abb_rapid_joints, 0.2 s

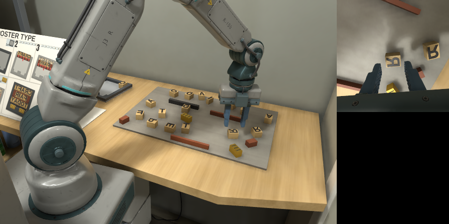R joints 43 29 -3 103 1 49 -61, 414 -359 63, -1 -1 -100, 25 -97 0, 39. Torso joints 485. Base. Camera -306 -354 503, 83 24 -51, 28 -96 2
MoveAbsJ [43.1,29.0,-2.8,102.5,1.2,48.5,-60.7], vmax, fine, tool0;
g_MoveTo 39.2;
Set_torso [485.1];
Set_base [0.0,0.0,0.0];

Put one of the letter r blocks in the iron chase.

MoveAbsJ [43.1,29.7,-2.7,102.6,1.2,47.7,-60.7], vmax, fine, tool0;
